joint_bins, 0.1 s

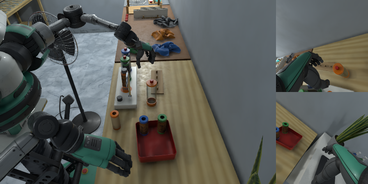R joints 72 80 -55 134 -112 80 -127, 421 -252 304, 0 0 -100, 100 0 0, 96, tips 15 -12 123, 21 106 124, 4 106 125, -13 107 122, -28 104 102. L joints 106 61 -100 105 60 -81 78, 546 301 270, -1 1 -100, -85 -53 0, 61, tips 15 -9 124, 21 -85 126, 4 -85 125, -13 -86 121, -27 -88 109. Torso joints 312. Base. Camera 532 -521 806, -3 75 -66, 100 0 -4

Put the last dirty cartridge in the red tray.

128 128 128 128 128 128 128 255 128 128 128 128 128 128 128 128 128 128 128 128 128 128 128 127 147 129 142 128 136 114 163 128 128 128 128 128 128 128 128 128 128 128 128 128 128 128 128 128 128 128
